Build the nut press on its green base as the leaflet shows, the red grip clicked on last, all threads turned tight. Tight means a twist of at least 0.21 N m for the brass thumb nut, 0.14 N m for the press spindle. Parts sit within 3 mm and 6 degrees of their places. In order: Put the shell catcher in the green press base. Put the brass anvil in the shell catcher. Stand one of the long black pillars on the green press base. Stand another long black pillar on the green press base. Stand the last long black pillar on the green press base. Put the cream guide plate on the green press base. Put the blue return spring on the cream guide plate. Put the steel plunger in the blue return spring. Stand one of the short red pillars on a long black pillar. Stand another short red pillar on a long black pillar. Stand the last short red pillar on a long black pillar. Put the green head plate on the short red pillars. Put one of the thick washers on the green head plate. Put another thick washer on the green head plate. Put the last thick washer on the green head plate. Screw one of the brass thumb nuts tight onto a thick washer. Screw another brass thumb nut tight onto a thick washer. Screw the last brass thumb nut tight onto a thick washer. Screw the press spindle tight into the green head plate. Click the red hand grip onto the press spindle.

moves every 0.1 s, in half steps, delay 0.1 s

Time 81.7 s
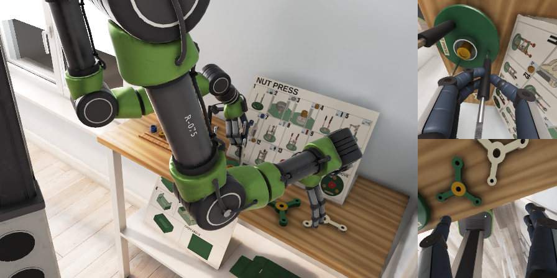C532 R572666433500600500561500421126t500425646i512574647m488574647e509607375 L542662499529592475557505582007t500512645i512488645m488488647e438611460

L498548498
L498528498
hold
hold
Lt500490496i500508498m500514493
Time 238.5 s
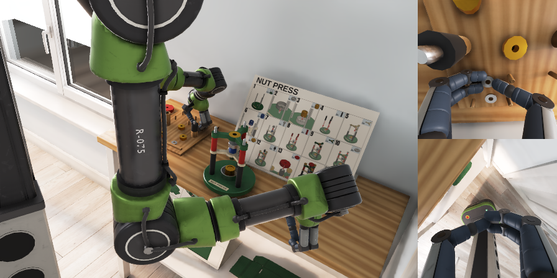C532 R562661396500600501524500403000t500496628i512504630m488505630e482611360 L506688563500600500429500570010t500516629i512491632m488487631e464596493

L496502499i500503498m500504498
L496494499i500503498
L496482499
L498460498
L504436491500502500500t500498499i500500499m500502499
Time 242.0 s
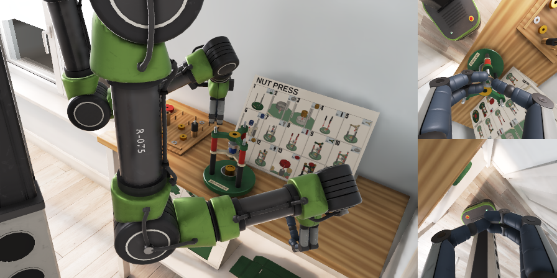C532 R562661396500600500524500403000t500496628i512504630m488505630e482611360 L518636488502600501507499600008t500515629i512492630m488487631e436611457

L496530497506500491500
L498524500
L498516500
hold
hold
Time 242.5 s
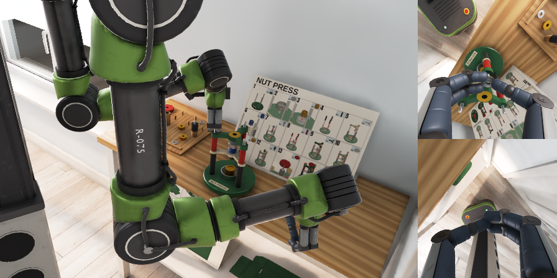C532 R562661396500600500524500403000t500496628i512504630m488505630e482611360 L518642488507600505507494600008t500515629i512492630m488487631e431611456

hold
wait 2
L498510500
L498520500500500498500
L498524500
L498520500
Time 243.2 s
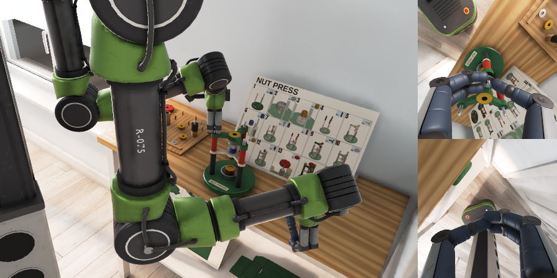C532 R562661396500600500524500403000t500496628i512504630m488505630e482611360 L518644488508600505507494600008t500515629i512492630m488487631e430611456

L498512500
hold
hold
Lt500497499i500500501
Lt500499499i500500501m500501499
Lt500501500i500499500m500499500
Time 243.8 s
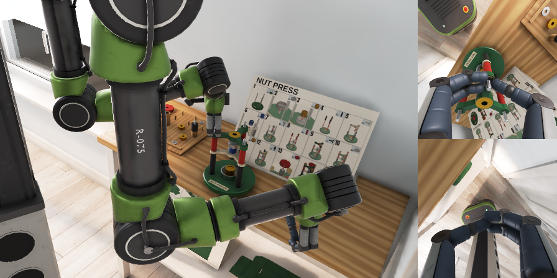C532 R562661396500600500524500403000t500496628i512504630m488505630e482611360 L518646488508600505507494600008t500515629i512492630m488487631e429611456

Lt500502500i500498499m500498500
Lt500503500i500497499m500497500
Lt500505500i500496500m500495500
Lt500506501i500491501m500495500
Lt500503501
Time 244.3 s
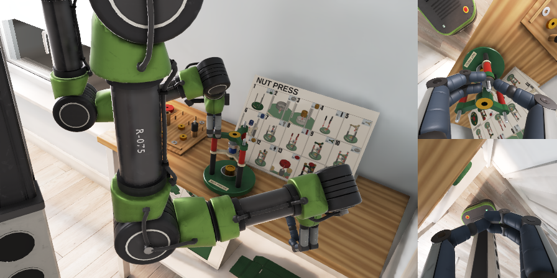C532 R562661396500600500524500403000t500496628i512504630m488505630e483611360 L518646488508600505507494600015t500519628i512489630m488484631e429611456

Lt500500501
Li500497500
Lt500499500
L498486500
L498466500
L496448509
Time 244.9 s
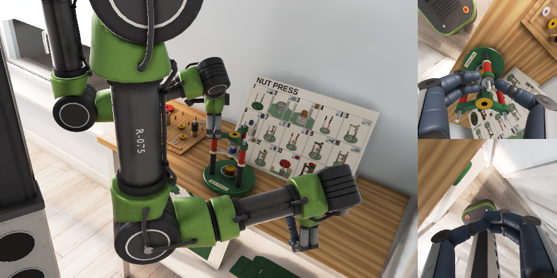C532 R562661396500600500524500403000t500496628i512504630m488505630e482611360 L518646488508600505507494600022t500520629i512482631m488481631e429611456

L495442526
L494458558498498502500
L492480590
L490506616497496504500
L487524630497496504500
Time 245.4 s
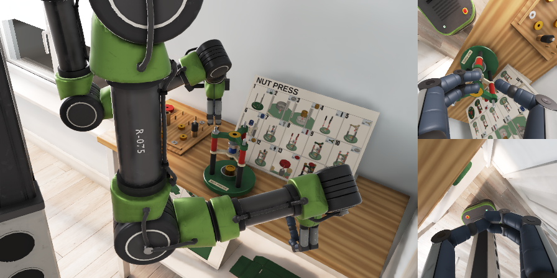C532 R562661396500600501524500403000t500496628i512504630m488505630e482611360 L518637495508600504507495600022t500520629i512481631m488481631e433611457

L486536634497496504500
L486544634499496504500
L487550632500496502500
L487554630500496502500
L485556627500496502500
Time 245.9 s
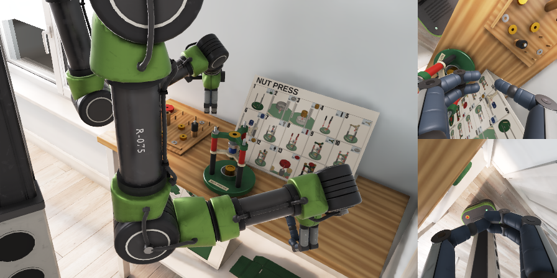C532 R562661396500600500524500403000t500496628i512504630m488505630e482611360 L515645522505600502504498600022t500520629i512481631m488481631e439611462

L487558628499496504500
L486560625
L488562626499496504500
L486566622
L489572618502496502500
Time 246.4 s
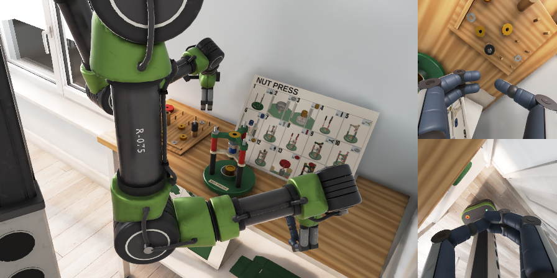C532 R562661396500600500524500403000t500496628i512504630m488505630e482611360 L513658551502600500501500600022t500520629i512481631m488481631e449607476

L489576606502496502500
L490580588
L493572560
L496560532
L498538510
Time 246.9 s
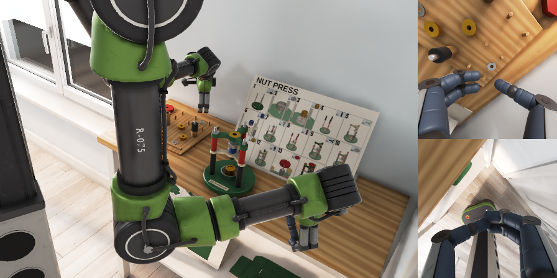C532 R562661396500600500524500403000t500496628i512504630m488505630e482611360 L511673570500600500499500600022t500520629i512481631m488481631e455602487

hold
L498506498500500500500
hold
hold
hold
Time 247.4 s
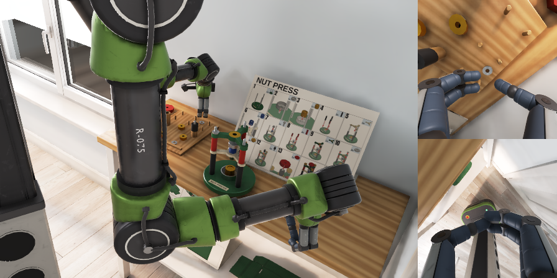C532 R562661396500600500524500403000t500496628i512504630m488505630e482611360 L511678571500600500499500600022t500520629i512481631m488481631e457601489

L500512498
L500528498
L498544498
L498550500
L498546500
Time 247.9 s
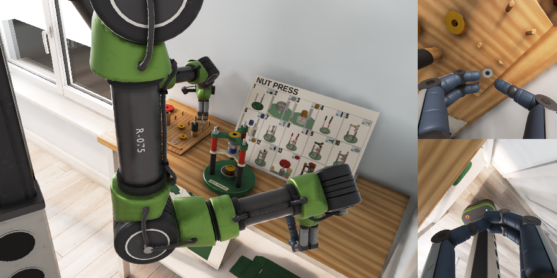C532 R562661396500600500524500403000t500496628i512504630m488505630e482611360 L511683571500600500499500600022t500520629i512481631m488481631e458599491

L498536498
L498520498
hold
Lt500501501
Lm500500499
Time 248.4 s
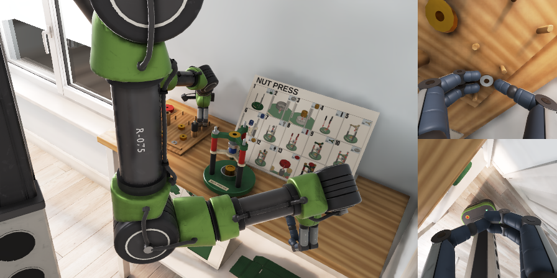C532 R562661396500600500524500403000t500496628i512504630m488505630e482611360 L511688572500600500499500600021t500519629i512481631m488481631e460598493

hold
Lt500502502
Lt500497501i500505500m500505500
Lt500496501
Li500505500
Lt500496501i500505500m500505500
Lt500496501i500505500m500505500
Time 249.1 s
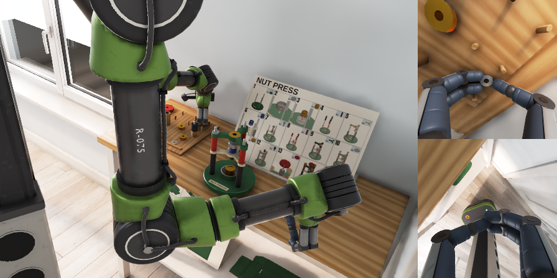C532 R562661396500600500524500403000t500496628i512504630m488505630e482611360 L511688572500600500499500600012t500515629i512486631m488486630e460598493

Lt500496501i500505500m500505500
Lt500500499i500501499m500500499
Lt500498498i500502498m500502498
L497504495
L497494495t500497499i500503498m500502499
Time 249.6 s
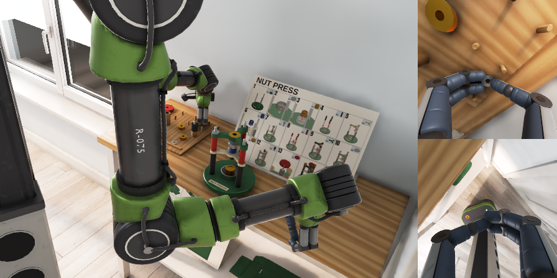C532 R562661396500600500524500403000t500496628i512504630m488505630e482611360 L511688572500600500499500600008t500513628i512488631m488488630e460598493

L497480495
L499456492
L505432485500504500500
L515414462500508500500
L523406439500514500500
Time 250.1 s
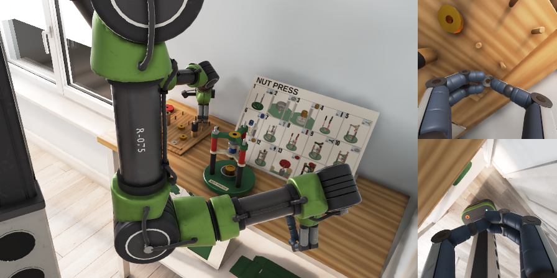C532 R562661396500600500524500403000t500496628i512504630m488505630e482611360 L511681570500600500500500600008t500513629i512488631m488488630e457601488

L531404418500518500500
L537406407500522500500
L540412399500524500500
L541416396500526500500
L541420394498526500500
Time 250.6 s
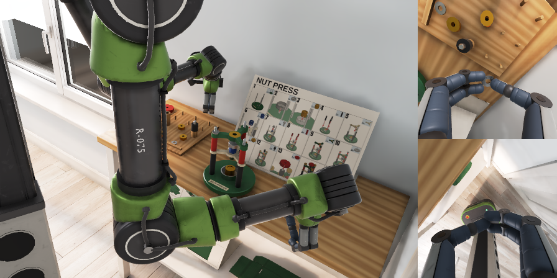C532 R562661396500600500524500403000t500496628i512504630m488505630e482611360 L518664556500600501512499599008t500513629i512488631m488488630e452606478

L542422392498526500500
L542424392498526502500
L544426392498526502500
L544426390498526500500
L544428390498526500500
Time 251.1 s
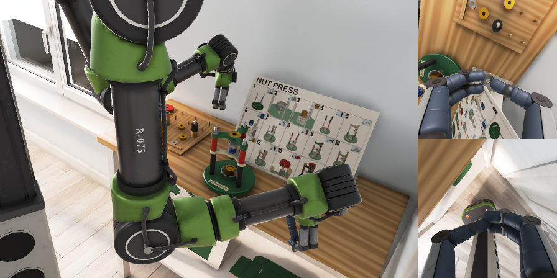C532 R562661396500600500524500403000t500496628i512504630m488505630e482611360 L527648534500600501530499595008t500513629i512488631m488488630e450608470

L544430390500526500500
L544432390500526500500
L544438390500526500500
L541450396498524500500
L534476411498520500500
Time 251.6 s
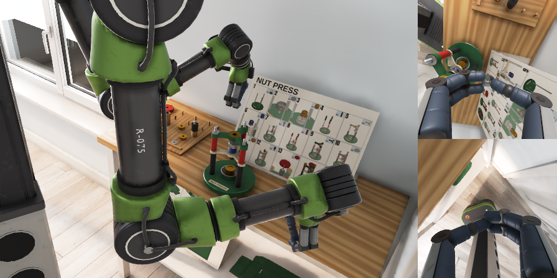C532 R562661396500600500524500403000t500496628i512504630m488505630e482611360 L536634511500600501547499588008t500513629i512488631m488488630e452608465

L524500433498516500500
L513520460
L505526481
L499520494i500502499
L498510500
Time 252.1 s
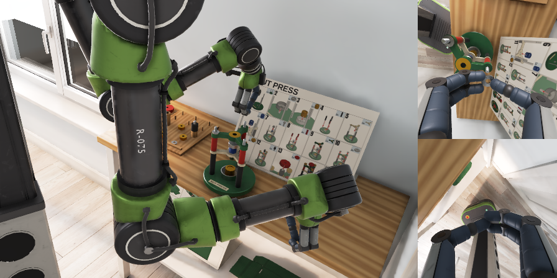C532 R562661396500600500524500403000t500496628i512504630m488505630e482611360 L542633498500600500556500583008t500513629i512488631m488488630e453608462

hold
hold
hold
hold
L498512500503500496500
L496526499505500495500
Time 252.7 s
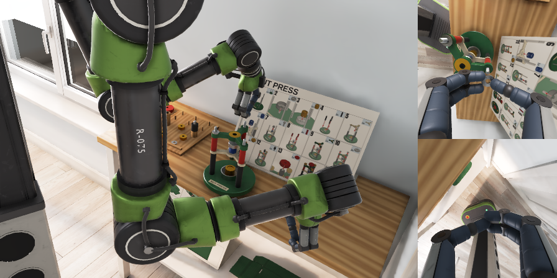C532 R562661396500600500524500403000t500496628i512504630m488505630e482611360 L542635498500600500556500583008t500513629i512488631m488488630e453608462

L496534497507500493500
L496534497507500495500
L498528500
L496522499502500498500
L498514500
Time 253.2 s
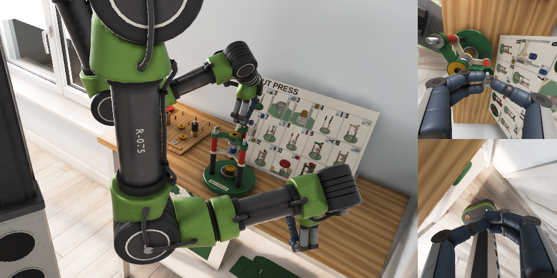C532 R562661396500600500524500403000t500496628i512504630m488505630e482611360 L542641498503600504556495582008t500513629i512488631m488488630e449609461

L498506500
hold
hold
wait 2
L498510500
L498520500
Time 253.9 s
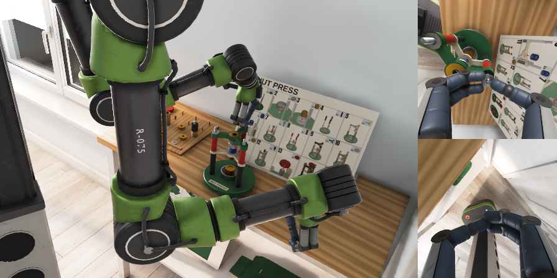C532 R562661396500600500524500403000t500496628i512504630m488505630e482611360 L542642498504600504556494582008t500513629i512488631m488488630e448609461

L498524500502500498500
L496520499
L496512499
L496506499500500500500t500496498i500502500
hold
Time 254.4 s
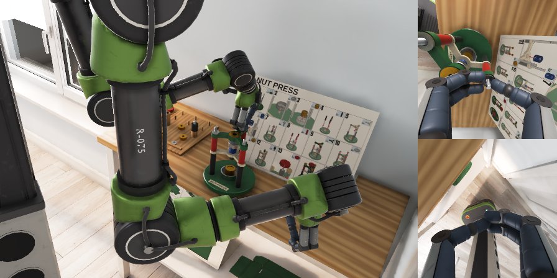C532 R562661396500600500524500403000t500496628i512504630m488505630e482611360 L542646498505600505556493582008t500513629i512488631m488488630e447610460

L498500500
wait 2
Lt500498499i500501500m500501500
Lt500499500i500501500
Lt500501500i500499500m500499500
Lt500503500i500497500m500497500
Lt500505500i500495500m500495500
Lt500506500i500492500m500494500
Li500492500
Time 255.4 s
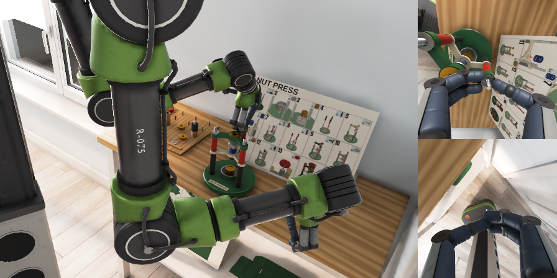C532 R562661396500600500524500403000t500496628i512504630m488505630e482611360 L542646498504600505556494582014t500517629i512486630m488485630e447610460

Li500493500
hold
Lt500500501i500497501
L498490500
L498472500
L494456501500496500500i500500501
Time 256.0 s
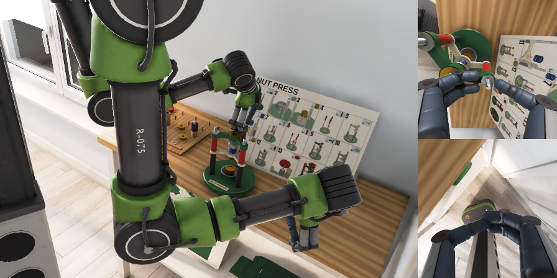C532 R562661396500600500524500403000t500496628i512504630m488505630e482611360 L542646498504600505556494582023t500520629i512479630m488481630e447609460

L484448507500488500500i500502500
L469456517500474500500i500503500
L450476530498454500500
L434500539498438502500
L423520547498426502500
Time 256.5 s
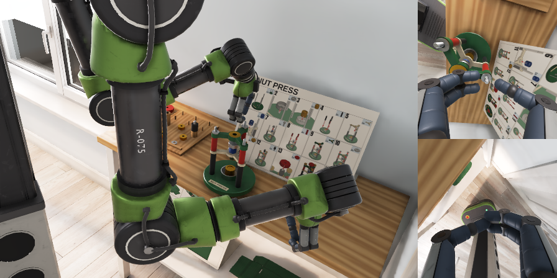C532 R562661396500600500524500403000t500496628i512504630m488505630e482611360 L538638500504600505546494589022t500520630i512480631m488481630e448609461

L416534550498420502500
L411542553498416502500
L411548553498416502500
L411550555498416502500
L411552555498416500500
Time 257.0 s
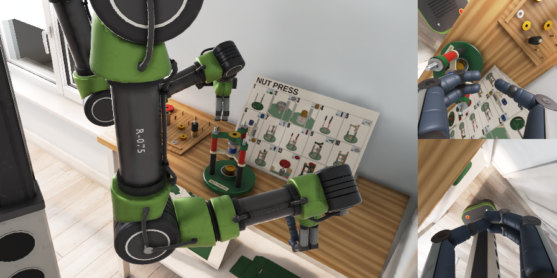C532 R562661396500600500524500403000t500496628i512504630m488505630e482611360 L519646511500600503485497599022t500520630i512481631m488481630e443610462

L411554555498416500500
L413556556498416500500
L413558556498416500500
L413562556498416500500
L411568555498416500500
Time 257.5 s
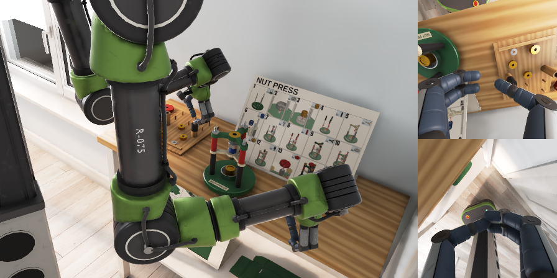C532 R562661396500600500524500403000t500496628i512504630m488505630e482611360 L503656522500600501436499577022t500520630i512481631m488481630e441610463

L416574552498422500500
L427580544500434500500
L446576531500450500500
L468564519500470500500
L484544507
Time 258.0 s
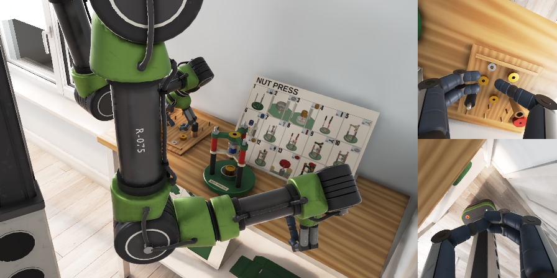C532 R562661396500600500524500403000t500496628i512504630m488505630e482611360 L487672532500600500406500535022t500520630i512481631m488481630e441610467

L496524501
hold
hold
hold
hold
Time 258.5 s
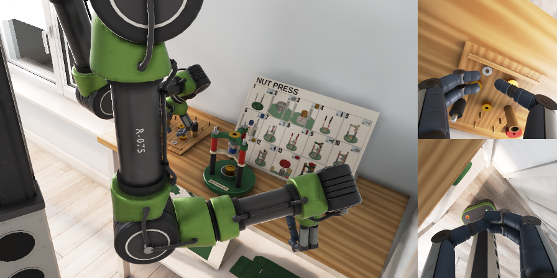C532 R562661396500600500524500403000t500496628i512504630m488505630e482611360 L486678533500600500404500529022t500520630i512481631m488481630e441610468

L498514500500502500500
L498530500500504500500
L500544500500506500500
L500550500500508500500
L500546500
L498536500
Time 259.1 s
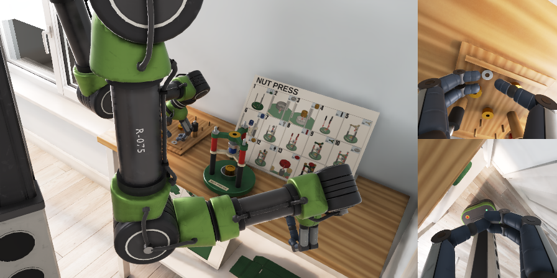C532 R562661396500600500524500403000t500496628i512504630m488505630e482611360 L486684533500600500405500532022t500520630i512481631m488481630e442610469

L498520498
hold
L498504498
hold
Lt500501501
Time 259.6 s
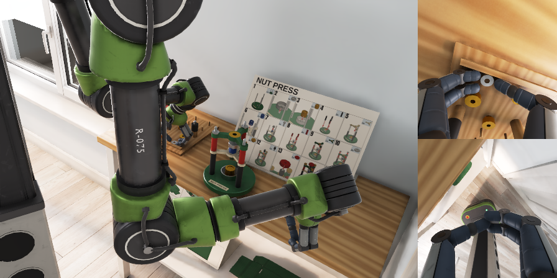C532 R562661396500600500524500403000t500496628i512504630m488505630e482611360 L486688533500600500406500533021t500519629i512481631m488481630e443609469

L498504498
Lt500497501i500505500m500504500
Lt500496501m500505500
Li500506500
Lt500496501i500506500m500505500
Lt500496500i500506499m500505500
Lt500496501i500506499m500505500
